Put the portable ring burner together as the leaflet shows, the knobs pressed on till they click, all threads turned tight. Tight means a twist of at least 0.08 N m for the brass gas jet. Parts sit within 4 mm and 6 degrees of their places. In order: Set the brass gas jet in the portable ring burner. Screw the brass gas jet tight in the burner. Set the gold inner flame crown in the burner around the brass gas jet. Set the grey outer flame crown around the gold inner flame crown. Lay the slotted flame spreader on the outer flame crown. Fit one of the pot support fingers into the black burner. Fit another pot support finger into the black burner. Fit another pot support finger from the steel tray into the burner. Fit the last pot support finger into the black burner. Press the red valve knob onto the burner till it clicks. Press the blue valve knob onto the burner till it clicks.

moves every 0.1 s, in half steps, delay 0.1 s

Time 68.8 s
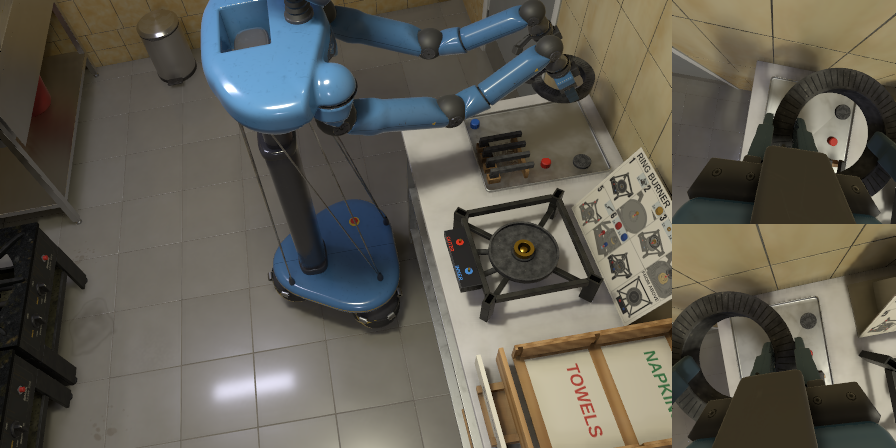C556 R638863591545589506512500401030e540841565 L633863631545589506513500401030e531838636

B500499497
B501495487
L496488499 B501489472
B502482456
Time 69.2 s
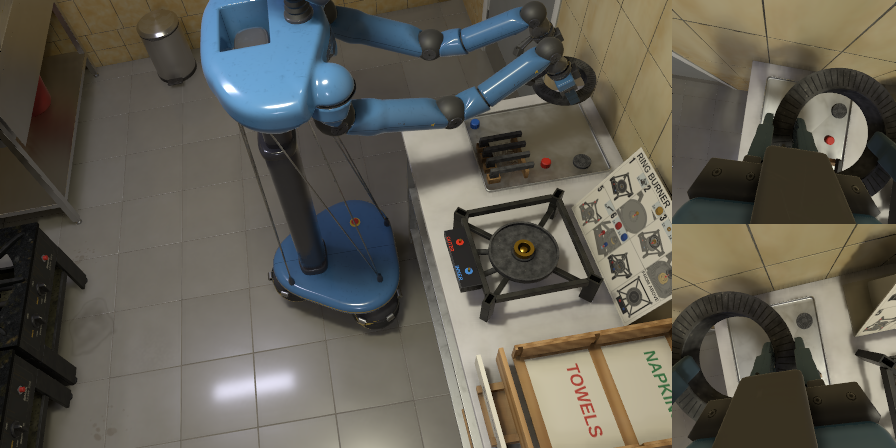C556 R638862583546589503508500400030e540840558 L635862622546589504509499400030e533838630

B502477444
B502474436
L494488491500502498500 B502473432
B502473434
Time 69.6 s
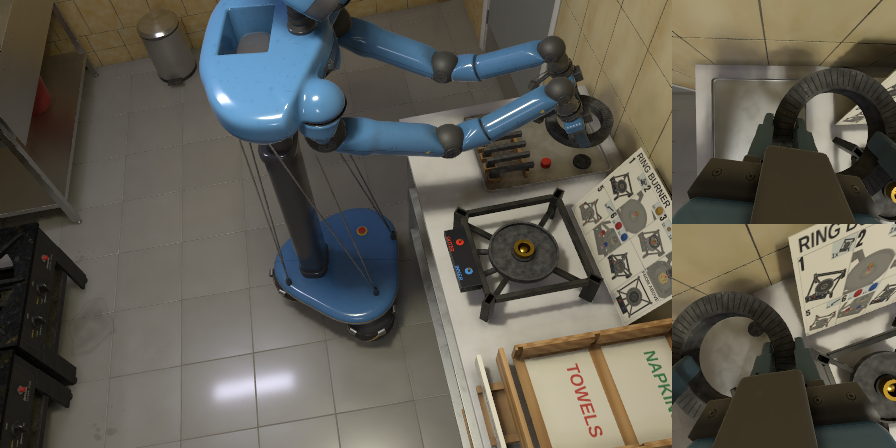C556 R635863531546589496489501401030e534841528 L640863570546589496490501401030e541837599

B501476441
B501481451
B501487464
B501493479
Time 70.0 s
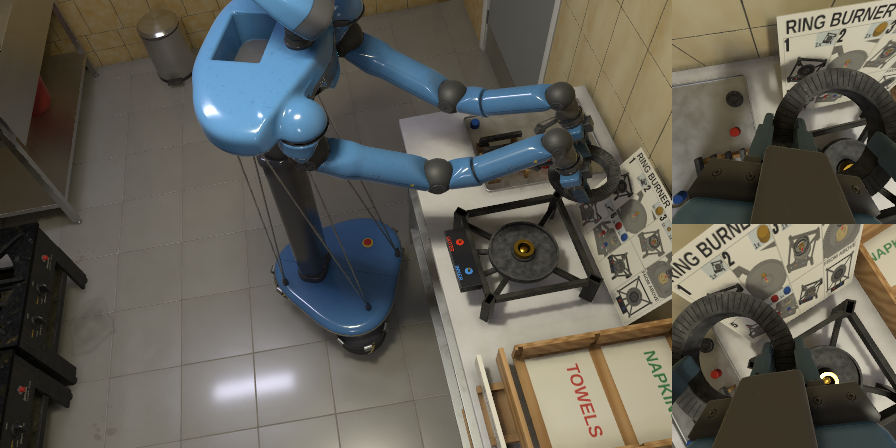C556 R625862491545589489474501403030e524841504 L635862529545589489475501403030e543837573

B501497490
B503495486
B506489471
B509483455
